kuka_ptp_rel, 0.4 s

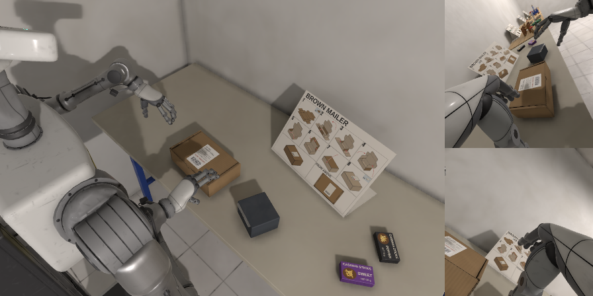R joints 5 26 -75 113 -76 -82 91, 421 -57 1010, 76 -6 -64, 64 -4 77, 104, tips 9 -10 133, 25 110 136, 7 113 136, -11 113 132. L joints 8 49 -6 122 77 -76 -30, 509 307 1041, 4 -8 -100, -44 90 -9, 104, tips 9 10 133, 25 -110 136, 6 -112 135, -12 -113 131. Torso joints 901. Base. Camera 27 -559 1890, 47 49 -73, 71 -71 -1

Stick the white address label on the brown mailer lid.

END
